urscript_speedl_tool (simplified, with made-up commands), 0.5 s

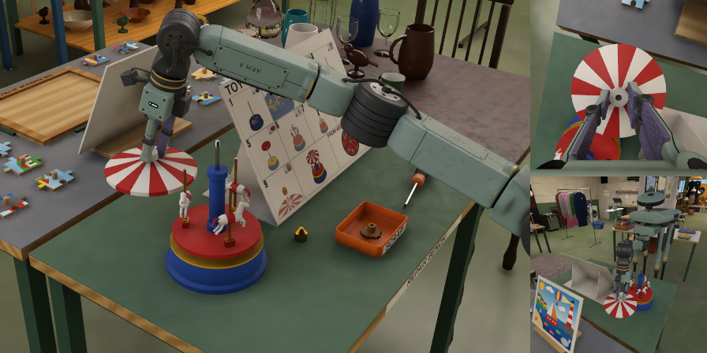R -187 673 1182, -24 97 8, 33 0 94, 27. Base. Camera 835, 2 52 85, 100 -4 0

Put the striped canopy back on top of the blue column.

speedl(in_tool([-0.032, -0.028, -0.249, 0.02, 0.00, -0.06]), a=5)
rq_move(219)
set_base([0.000, 0.000, 0.000])
